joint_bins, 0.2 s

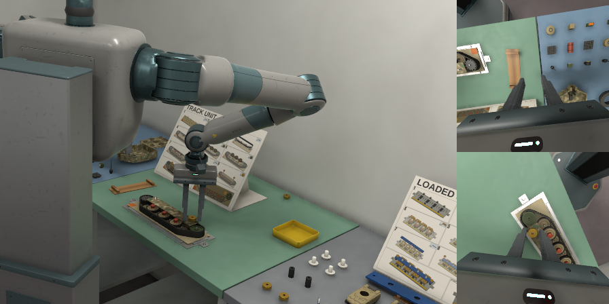R joints 81 39 -128 129 -127 63 -98, 383 -194 855, 0 1 -100, -35 94 0, 33. L joints 89 29 -115 88 -91 64 -149, 646 173 927, 0 0 -100, 48 88 0, 44. Torso joints 845. Base. Camera -1113 -695 1658, 91 24 -35, 29 -95 8

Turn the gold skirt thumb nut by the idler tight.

128 128 128 128 128 128 127 1 128 128 128 128 128 128 128 88 128 128 128 128
